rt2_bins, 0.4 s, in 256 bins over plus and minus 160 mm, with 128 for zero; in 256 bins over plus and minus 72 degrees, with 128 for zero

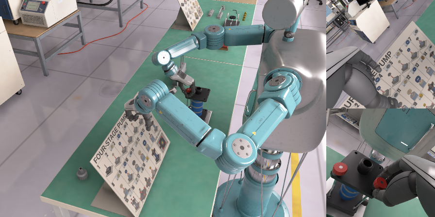R 425 -13 984, -9 -15 -99, -99 13 7, 0, tips 15 43 122, 23 59 124, 5 53 123. L 506 386 1108, -5 -13 -99, -94 34 0, 44, tips 15 -6 124, 15 -87 125, 6 -44 74. Base. Camera 191 1106 1783, 24 -75 -62, -95 -30 0

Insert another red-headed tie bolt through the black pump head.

0 128 128 125 129 129 128 255 128 128 128 128 128 128 128 128 128 128 128 128 128 128 128 138 128 128 128 128 128 128 128 128 128 128 128 128
